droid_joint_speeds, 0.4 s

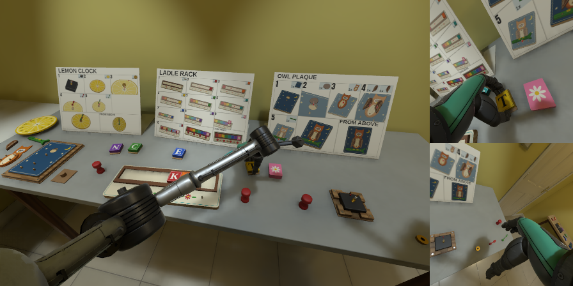R joints 115 90 -85 126 -114 100 -106, 421 -412 270, -1 0 -100, 69 -72 -1, 96, tips 15 -12 123, 21 106 124, 4 106 125, -13 107 122, -28 104 102. L joints 59 3 -56 71 10 -85 65, 610 -16 19, -2 0 -100, -96 -28 2, 42, tips 15 -19 124, 23 -76 125, 6 -76 125, -9 -40 65, -21 -39 59. Torso joints 233. Base. Head 11 32. Camera 148 18 495, 76 17 -63, 20 -98 -3

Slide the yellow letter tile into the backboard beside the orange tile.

[0.00, 0.00, 0.00, 0.00, 0.00, 0.00, 0.00, 0.00, 0.000, 0.000, 0.000, 0.000, 0.000, 0.000, 0.000, 0.000, 0.000, 0.000, 0.000, 0.000, 0.000, 0.000, 0.000, 0.02, 0.00, 0.01, 0.04, 0.01, -0.05, -0.01, 0.73, -0.001, -0.009, 0.000, 0.001, 0.008, 0.001, 0.000, 0.010, 0.000, 0.000, 0.000, -0.007, 0.002, -0.001, -0.007, 0.000, 0.000, 0.000, 0.000, 0.00, 0.00]
